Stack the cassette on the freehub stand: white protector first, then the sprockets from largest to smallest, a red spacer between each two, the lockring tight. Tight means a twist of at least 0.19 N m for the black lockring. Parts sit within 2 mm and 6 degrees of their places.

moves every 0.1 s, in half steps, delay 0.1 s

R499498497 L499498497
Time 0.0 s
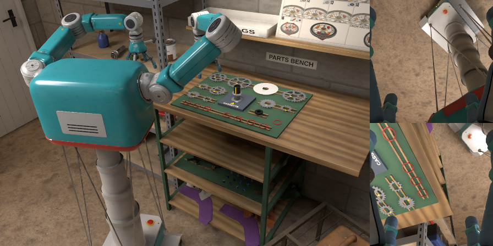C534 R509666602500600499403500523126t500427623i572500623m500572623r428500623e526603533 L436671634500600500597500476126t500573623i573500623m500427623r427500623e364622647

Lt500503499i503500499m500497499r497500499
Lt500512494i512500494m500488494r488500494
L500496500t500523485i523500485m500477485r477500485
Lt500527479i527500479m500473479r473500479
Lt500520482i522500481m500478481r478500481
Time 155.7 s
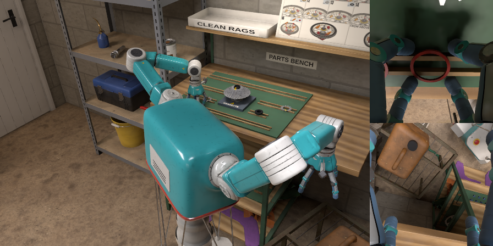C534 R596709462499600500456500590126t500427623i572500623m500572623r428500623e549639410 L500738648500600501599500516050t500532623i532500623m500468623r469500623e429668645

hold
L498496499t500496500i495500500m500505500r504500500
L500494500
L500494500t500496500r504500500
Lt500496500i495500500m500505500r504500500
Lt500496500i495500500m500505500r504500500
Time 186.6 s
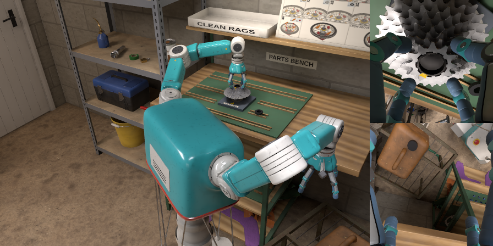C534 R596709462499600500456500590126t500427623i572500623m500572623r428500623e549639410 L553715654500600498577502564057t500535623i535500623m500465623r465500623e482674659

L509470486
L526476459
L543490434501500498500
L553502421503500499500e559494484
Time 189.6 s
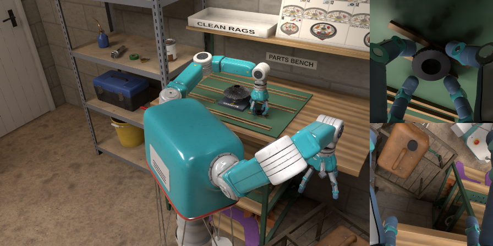C534 R596709462499600500456500590126t500427623i572500623m500572623r428500623e549639410 L576735619501600500578499563044t500528623i529500623m500470623r471500623e510681651

Lt500495500i495500500m500504500r505500500
Lt500495500i495500500m500504500r505500500
Li497500500m500504500r505500500
Lt500498499i496500499m500502500r503500499
Lt500494497i491500496m500507497r508500496
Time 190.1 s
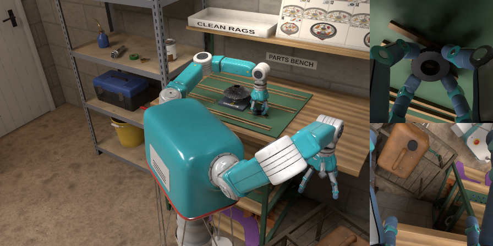C534 R596709462499600500456500590126t500427623i572500623m500572623r428500623e549639410 L576735619501600500578499563036t500523624i525500624m500474623r476500624e510681650

Lt500491496i486500494m500512495r513500494
Lt500490496i485500494m500513495r514500494
L498488499500498500500
L496474503
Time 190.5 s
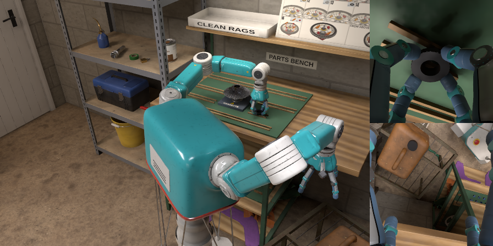C534 R596709462499600500456500590126t500427623i572500623m500572623r428500623e549639410 L576735619501600500578499563034t500522623i524500623m500475623r477500623e510681651

L491460514500490500500
L481454526500476500500
L475452534500468500500
L473452538500466500500
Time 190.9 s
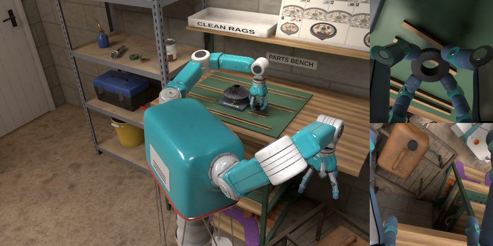C534 R596709462499600500456500590126t500427623i572500623m500572623r428500623e549639410 L574728622500600500572500570034t500522623i524500623m500475623r477500623e507678651

L473454538500466500500
L472456540500466500500
L473458538500464500500
L473458538500464500500
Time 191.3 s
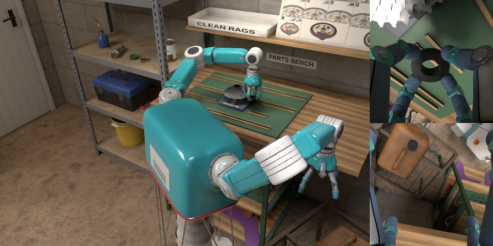C534 R596709462499600500456500590126t500427623i572500623m500572623r428500623e549639410 L568718631501600500552500586034t500522623i524500623m500475623r477500623e500674654

L472462540502468501500
L468468543499472502500
L468478544499472502500
L470490543500470500500
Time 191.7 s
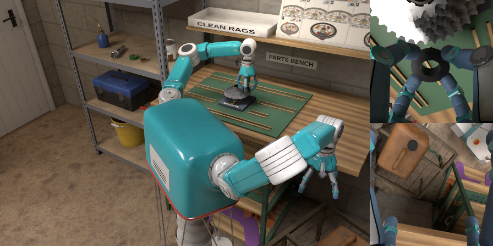C534 R596709462499600500456500590126t500427623i572500623m500572623r428500623e549639410 L562711640500600500529500596034t500522623i524500623m500475623r477500623e493671656

L472496540502470501500
L473498538502468501500
L474500536500468500500
L476502531500474500500
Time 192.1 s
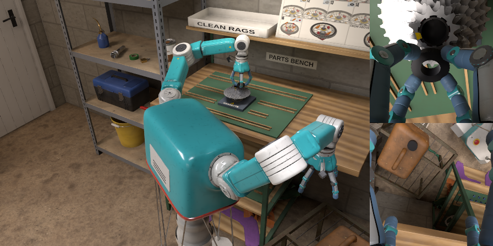C534 R596709462499600500456500590126t500427623i572500623m500572623r428500623e549639410 L556710649500600500506500600034t500522623i524500623m500475623r477500623e486670657

L483502521500484500500
L493500510
hold
hold
